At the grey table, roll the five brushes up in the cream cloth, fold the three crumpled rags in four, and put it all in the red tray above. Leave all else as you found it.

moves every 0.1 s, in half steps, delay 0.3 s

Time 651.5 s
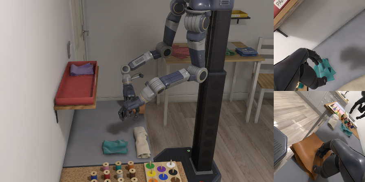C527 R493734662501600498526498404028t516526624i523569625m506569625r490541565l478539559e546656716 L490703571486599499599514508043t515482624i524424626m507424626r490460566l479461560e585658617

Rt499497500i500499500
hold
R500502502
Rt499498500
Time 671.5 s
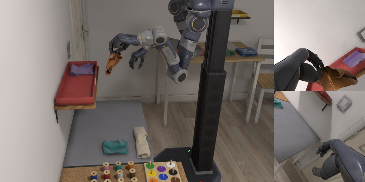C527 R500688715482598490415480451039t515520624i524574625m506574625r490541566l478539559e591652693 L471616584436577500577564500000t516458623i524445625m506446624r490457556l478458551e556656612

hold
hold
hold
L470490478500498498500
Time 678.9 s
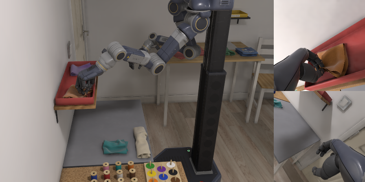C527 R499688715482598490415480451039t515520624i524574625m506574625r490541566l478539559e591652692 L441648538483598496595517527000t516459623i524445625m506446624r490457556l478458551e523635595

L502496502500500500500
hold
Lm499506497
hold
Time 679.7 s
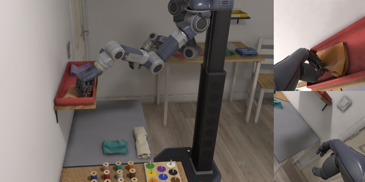C527 R499688715482598490415480451039t515520624i524574625m506574625r490541566l478539559e591652692 L441648536488599496594513531000t516459623i524446625m506447624r490457556l478458551e521634594

L494502504500486496500
L496502504500486496500
L498502502
hold
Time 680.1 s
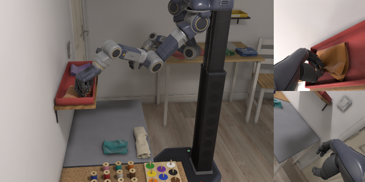C527 R499688715482598490415480451039t515520624i524574625m506574625r490541566l478539559e591652692 L440649537491599496592510539000t516459623i524446625m506447624r490457556l478458551e521633595

hold
hold
hold
hold
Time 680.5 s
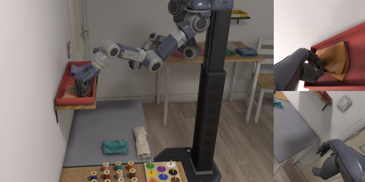C527 R499688715482598490415480451039t515520624i524574625m506574625r490541566l478539559e591652692 L440649537492600496590509543000t516459623i524446625m506448624r490457556l478458551e520632595

L502500502
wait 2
L502500500
L500500500t501489496i498506498m500504498r500500501l500500501
Lt500497499i499501500m500499500r500503503l500501503
L500498500t499505501i500496500m500494501r500503506l501502507
L500498500t499509501i500492500m500490501r500501505l501502504
L500498500i500494500m500493501r500500504
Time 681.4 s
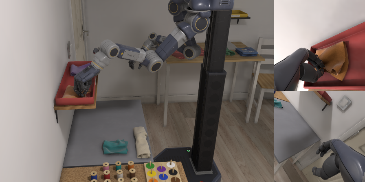C527 R499688715482598490415480451039t515520624i524574625m506574625r490541566l478539559e591652692 L439650537492600496590509543000t516459623i524445625m506447624r490458557l478459552e520632595

L500498500500498500500t500510501i500493501m500493501l500500502
L500498500t500505500r500500502
L500498500500500500500t500505500i500495500m500495500r500500502
Lr500500502l500500502
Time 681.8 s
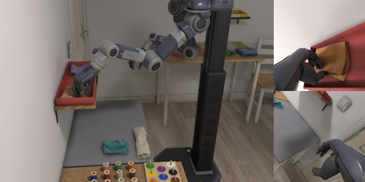C527 R499688715482598490415480451039t515520624i524574625m506574625r490541566l478539559e591652692 L439650536492600496589509544016t515469624i524438625m506438625r490460563l479461557e520632595

Lr500500502
L502498502
hold
hold
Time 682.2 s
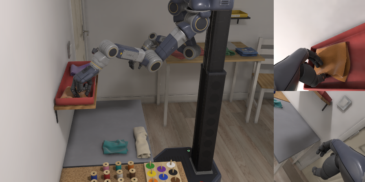C527 R499688715482598490415480451039t515520624i524574625m506574625r490541566l478539559e591652692 L439650536492600496589508544025t515473624i524433625m506433625r490460565l478460559e519632595

hold
hold
L502496502
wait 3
L504490502
L506482502
L506476502
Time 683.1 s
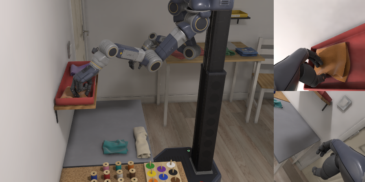C527 R499688715482598490415480451039t515520624i524574625m506574625r490541566l478539559e591652692 L438649536492600496589508544026t515474624i524433625m506433625r490460566l478460560e519631595

L506476504500502502500
L506474504498504504500
L506474504498504506500
L508472504498504506500
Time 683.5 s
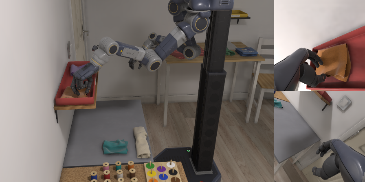C527 R499688715482598490415480451039t515520624i524574625m506574625r490541566l478539559e591652692 L439646537492600496590509544026t515474624i524433625m506433625r490460566l478460560e519631595

L508474506496506506500
L510474508496508506500
L514474510498508506500t500501500i500498500m500498500
L522476514500508506500
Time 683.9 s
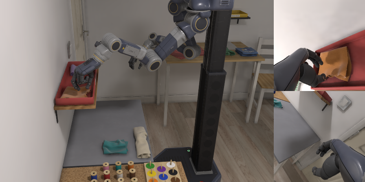C527 R499688715482598490415480451039t515520624i524574625m506574625r490541566l478539559e591652692 L440640537488599495590513540026t515474624i524433625m506433625r490460566l478460560e519631595

L528476520498510506500t500503500i500498500m500498500
L532476524498512504500
L536478526500512504500t500503500i500498500m500498500
L536478528500512504500
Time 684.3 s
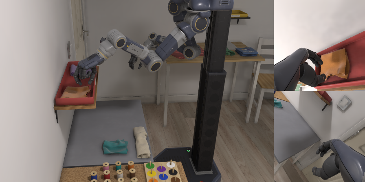C527 R499688715482598490415480451039t515520624i524574625m506574625r490541566l478539559e591652692 L443635540483598494592518534028t515474624i524431625m506431625r490460566l478460560e520632596

L536478528500514504500t501502500i500497500m500497500
L538480528500514504500i500498500m500498500e506508510
L542486528500514502500t500502500i500498500m500498500
L546494532500514502500
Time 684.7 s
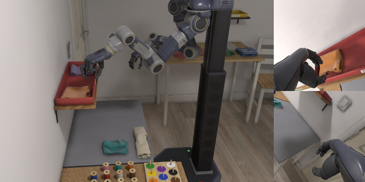C527 R500688715482598490415480451039t515520624i524574625m506574625r490541566l478539559e591652692 L450630545479598494594522525033t514477624i524429625m506429625r490460566l478460560e522635597

L548502536500514502500t500502500i500499500m500499500
L552508538500514500500t500501500
L554512538500516498500t500501500i500499500m500499500
L556514538500516498500t500501500
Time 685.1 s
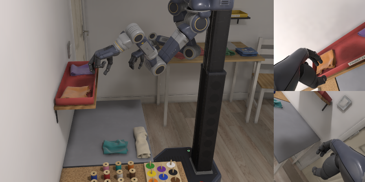C527 R499688715482598490415480451039t515520624i524574625m506574625r490541566l478539559e591652692 L459628552476597496596524515037t515479624i524427625m506427625r490460566l478460560e525638599

L552514536502514500500
L532508522502508500500
L512502508
hold
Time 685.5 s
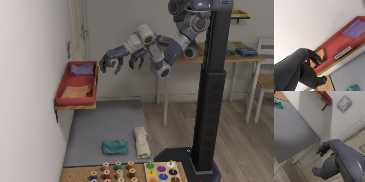C527 R499688715482598490415480451039t515520624i524574625m506574625r490541566l478539559e591652692 L471631560476597498597524504039t515480624i524426625m506426625r490460566l478460560e532644602

hold
hold
hold
L512532500500500498500
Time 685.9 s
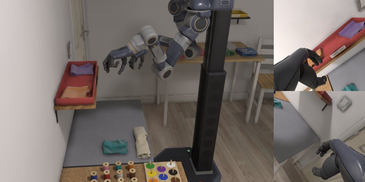C527 R499688715482598490415480451039t515520624i524574625m506574625r490541566l478539559e591652693 L473632562476597499597524502040t515481624i524426625m506426625r490460566l478460560e534646603

L522566500500500496500t500501500i500499500m500499500
L526578502500498494500
L524578502500498494500
L520580502500498494500
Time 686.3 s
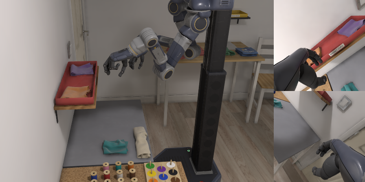C527 R499688715482598490415480451039t515520624i524574625m506574625r490541566l478539559e591652692 L474637562477597500597523502040t515481624i524426625m506426625r490460566l478460560e536647603

L516584500500498494500
L510588500500498494500
L506594498500498494500t500501500i500499500m500499500
L502596498500496494500
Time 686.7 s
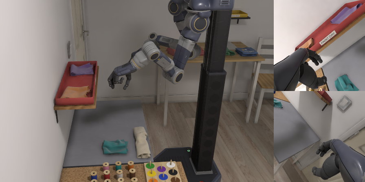C527 R500688715482598490415480451039t515520624i524574625m506574625r490541566l478539559e591652693 L479657562483598499598517504041t515481624i524425625m506425625r490460566l478460560e554656608

L498598498500496494500
L496600500500496494500
L496600498500496494500t500501500
L494596498500498494500
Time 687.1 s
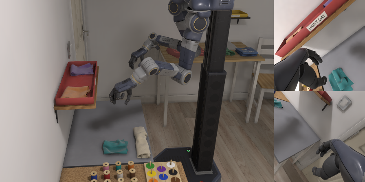C527 R499688715482598490415480451039t515520624i524574625m506574625r490541566l478539559e591652693 L480676562487599500599513506043t515482624i524424625m506424625r490460566l478460560e562658610

L492590498500498494500
L488582498498498496500
L486574498498498496500
L486566498e474496502
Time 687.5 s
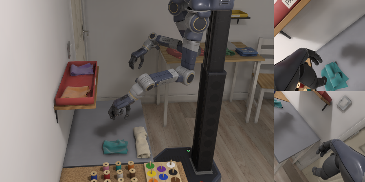C527 R499688715482598490415480451039t515520624i524574625m506574625r490541566l478539559e591652693 L478698561492600500599507508044t515483624i524424625m506424625r490460566l478460560e566658610

L484562498500500498500
L482562500500500496500
L484556498
L490534500
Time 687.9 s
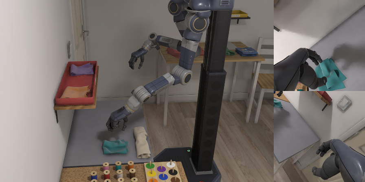C527 R499688715482598490415480451039t515520624i524574625m506574625r490541566l478539559e591652693 L474716561496600500600504509044t515483624i524424625m506424625r490460566l478460560e560657610

L498510500500500500500
hold
hold
L502512500
